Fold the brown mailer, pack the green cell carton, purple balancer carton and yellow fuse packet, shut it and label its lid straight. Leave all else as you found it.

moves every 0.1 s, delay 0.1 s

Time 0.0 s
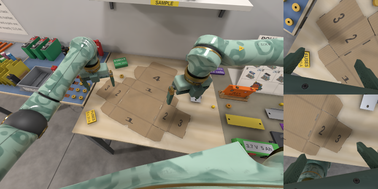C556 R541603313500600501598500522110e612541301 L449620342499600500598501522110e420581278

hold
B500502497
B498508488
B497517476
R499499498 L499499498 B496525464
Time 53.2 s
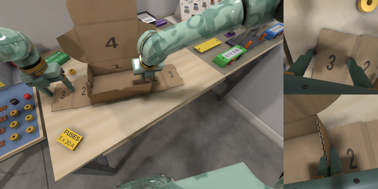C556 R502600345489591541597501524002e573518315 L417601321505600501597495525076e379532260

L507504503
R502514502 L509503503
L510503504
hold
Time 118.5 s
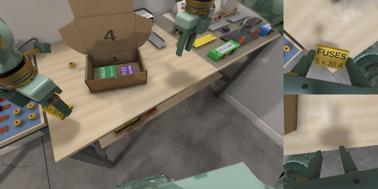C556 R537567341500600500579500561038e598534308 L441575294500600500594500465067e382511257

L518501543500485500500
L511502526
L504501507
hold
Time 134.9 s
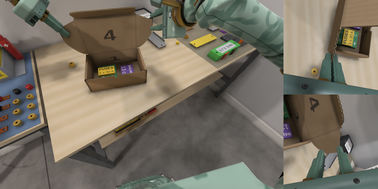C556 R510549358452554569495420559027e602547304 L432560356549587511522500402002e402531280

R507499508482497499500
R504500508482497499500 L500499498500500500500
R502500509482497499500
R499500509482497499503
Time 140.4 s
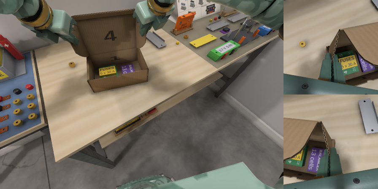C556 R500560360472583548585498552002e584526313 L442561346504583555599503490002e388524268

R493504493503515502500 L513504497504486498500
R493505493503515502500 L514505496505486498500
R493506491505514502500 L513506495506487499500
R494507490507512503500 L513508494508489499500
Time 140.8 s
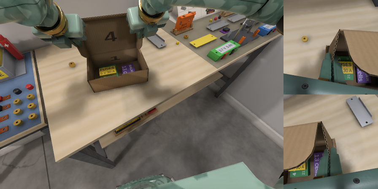C556 R498561357482578560596500528002e579523314 L446562344489578561599502516002e392520272

R495509490510509503500 L512510493511492500500
R497511489513507503500 L511512492513495500500
R498513489514503503500 L509514491514499501500
R499514489515500501500 L508515490514502502500
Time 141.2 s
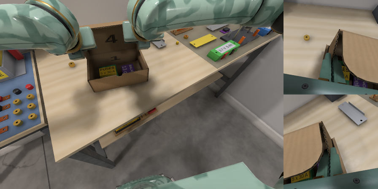C556 R497565352487564576599504514002e577525315 L449565341477563574595498531002e395522274

R499514490515497500500e495512502 L506516490514504503500
R499514491514496499500e496513502 L505516491513505503500
R498509494508496498500 L505511494507504502500
R497504497 L505506497500503500500
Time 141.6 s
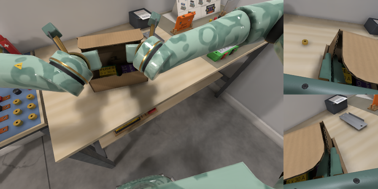C556 R498570349483543589599506516003e576531316 L449570337475542587596498528002e395529276

hold
hold
R496501499499498497528
hold
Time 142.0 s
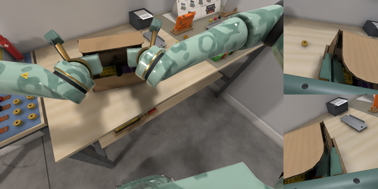C556 R498570348483543589599506516004e576531316 L449570337475541587596498529002e395529276

R496501499
hold
R503497493499498497500
R507494480497495495500 L502503499
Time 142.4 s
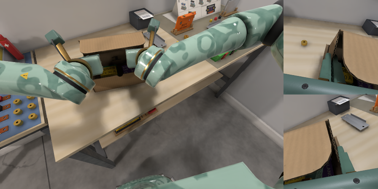C556 R498570347482544588598502519031e576530316 L450570337476542588596498527002e395529275

R512492475496491493496
R517491480495489491500
R521492489494488490489e536484487
R523492498494487490500
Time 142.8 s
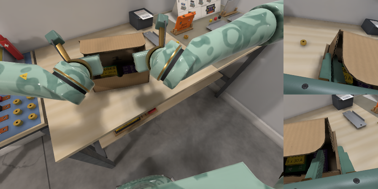C556 R505567339475553581594492534031e587525312 L450570337477542588596498526002e395529275

R523492503494487490484
R521490504494487490500
R515487505494486489500
R508482506494486489500
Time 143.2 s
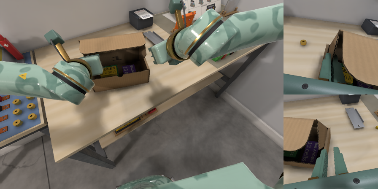C556 R513562340469564570583482553015e603521303 L450570336477542588596498527002e395529275

R503479506494487490506
R500477506494487490500
R500477506494486490503
R500477506494486490500
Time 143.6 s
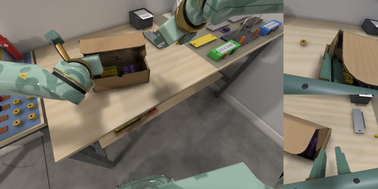C556 R514553343466575557567476570023e604515301 L450570336477542588596498526002e395529275

R500477506494486489503
R499478506494486489500
R496480505495487490505e486484503
R490484503495487490500
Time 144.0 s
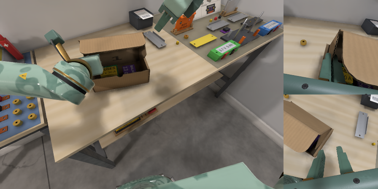C556 R513544345469584544547474584031e599509302 L450571336477542588596498526002e395529275

R483489501495487490507
R477494499494486490500
R475495498494486490506
R474496498495487490500
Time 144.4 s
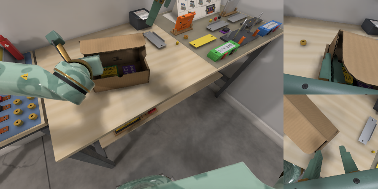C556 R504540346475592529524476594044e585504306 L450571337477542588596498526002e395529275

R474496499495487490507
R474496499494487490500
R473498498495487490505
R472502497495487490500
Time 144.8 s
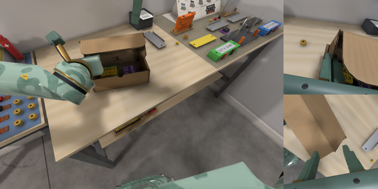C556 R492539345485597517501483598056e567501309 L450571337477542588596498526002e395529275

R473507498495487490500
R473513498495488491500
R477517498496490493503
R484519499498493495500
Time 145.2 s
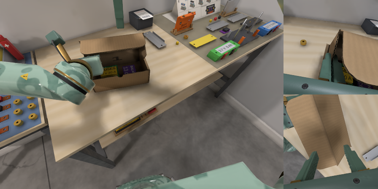C556 R481544344496600508482492598059e548504310 L451571337477542588596498526002e395529275

R491519499499496497500
R497519500
R499514500
R500507499
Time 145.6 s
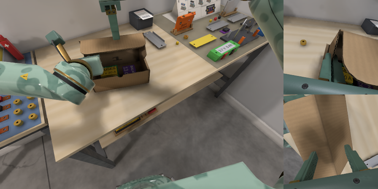C556 R478552344499600506478494597059e544508311 L450571337477542588596498526002e395529275

hold
hold
hold
L500500500500500500500
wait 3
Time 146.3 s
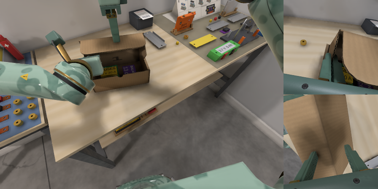C556 R478553344499600507478493597059e545508311 L450571336477542588596498526002e395529275

L500499499
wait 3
L501500499500500500531
hold
L500499500
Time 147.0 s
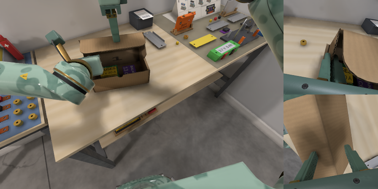C556 R479553344499600507478493597059e545508311 L451571336477543588596499526032e395529275

L500499500
L500498497
L502494486498502500500
R501501499501500500500 L502490477496504501500
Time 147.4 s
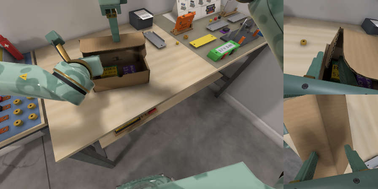C556 R478553344499600506478493597060e545508311 L451570334478544587597499525033e394529275

R504507496504499501500 L496489480494508505500
R506513494506499502500 L490492487492511509500
R506517495508499502500 L487494492491513510500
R503519498509499502493 L487495494491513510500
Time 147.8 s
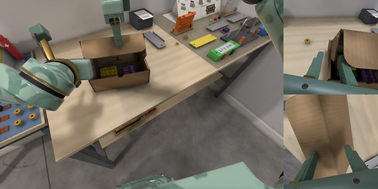C556 R480557342496599515477485596059e551510313 L448567327486552585599511509033e386524267

R502522500508500501500 L488494497492513510500
R501521501507500501494 L489497497491513510500
R501521500506500501500 L490498498491513510500e487491481
R501520498507500502500 L491498499491513510500
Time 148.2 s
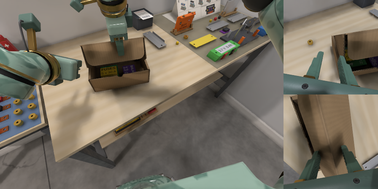C556 R481565342494597525478474594047e555514315 L443565326494561579596526487033e379521258

R502520497511500502497 L492499500491513510500
R502519495515500503500 L493500500491513510503
R502517494514501503500 L493499501491513510500
R502516493508500502509 L494499501491513510500
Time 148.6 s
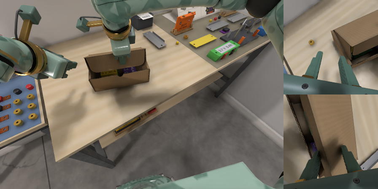C556 R481573340490590543479455587045e559516315 L439565326499571571586536465036e377518253

R502513492497500499500 L494499500491513510500
R502509491486500497519 L495500500491513510500
R502508491482500496500 L494500501491513510500
R503509490481500495504 L495500501491513510500
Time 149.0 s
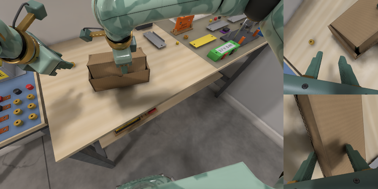C556 R482577336492595531478468592065e559518316 L437565326501580560571542444036e377516253

R502511490481500495500 L495500500491513510500
R501513492483500496500 L494500500491513510500
R501515495489500498500 L494499501491513510500
R501513497494500499500 L494499501491513510500
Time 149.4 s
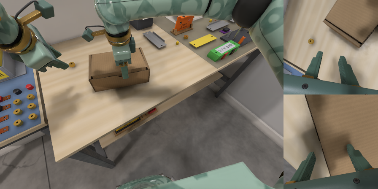C556 R483583333498600509477491597069e556522316 L434565327499587549552542426036e379514254

R501508498 L494499500491513510500
L494499500491513510500
L494499500491513510500
R500503499499500499500 L494499501492512509500
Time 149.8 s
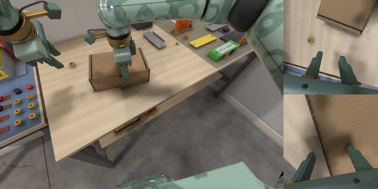C556 R483584333498600508477492597069e555523317 L432565327495593537530536412036e382512258

L496500500496507506500
hold
hold
hold
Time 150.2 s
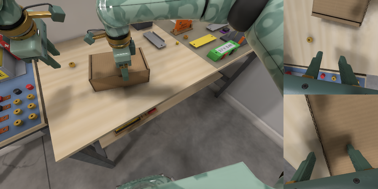C556 R483584333498600508477492597069e555523317 L431565327492594534522535409036e383512259

hold
hold
L500500501
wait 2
R501501499
R502488501500500500500
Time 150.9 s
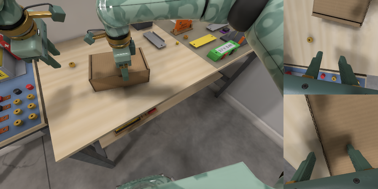C556 R483584333498600508477492597069e555523317 L431565327492594534522535409036e383512259

R505475506501499501495
R509473520506498503500
R511480533512496505496
R511488540515495505500 L500500500
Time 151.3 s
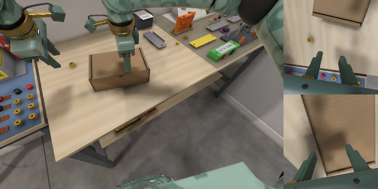C556 R486574342494598517474482595061e560520316 L431565327492594534522535409036e383512259

R511493542516495506496
R511494542516495506500
R512495542516495506496
R512494542516495507500
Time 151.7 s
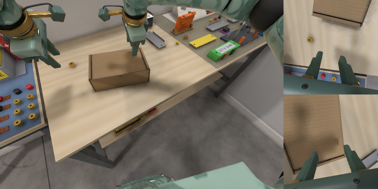C556 R491572360483591538470459586053e569525316 L431565327492594534522535409036e383512259

R511494542517495507497
R511494542517495507500e519514498
R511494542517495507496
R511493541517495507500
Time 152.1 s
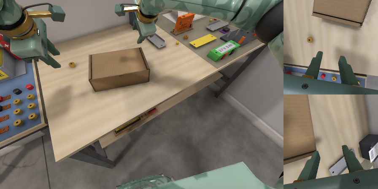C556 R496569378471577557469436571046e577531316 L431565327492594534522535409036e383512259

R511493541516495507496
R511492541516495506500
R510492538516495506500
R506495523511497504500
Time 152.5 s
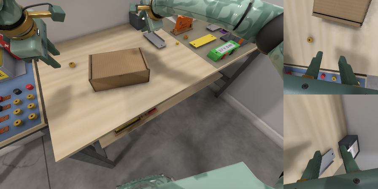C556 R500566396460559570471419552042e581538315 L431565327492594534522535409036e383512259

hold
R500499500
hold
hold
hold
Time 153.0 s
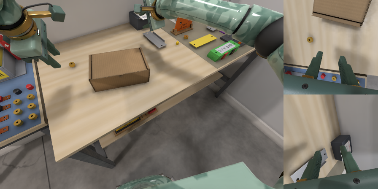C556 R501566398459556572471417548042e581539315 L430565327492594534522535409036e383512259

R499499499
R498499499
hold
hold
hold
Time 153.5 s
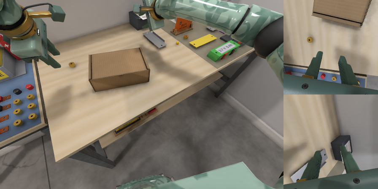C556 R500565398459556572471417548042e581539315 L431565327492594534522535409036e383512259

hold
B502498500
B505495500
B508493501
B510492501
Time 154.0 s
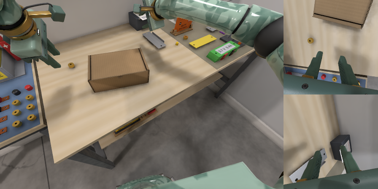C556 R500565398459556572471417548042e581539315 L430565327492594534522535409036e383512259

R500500500 B512490501
B514488501
B516486501
B518485501
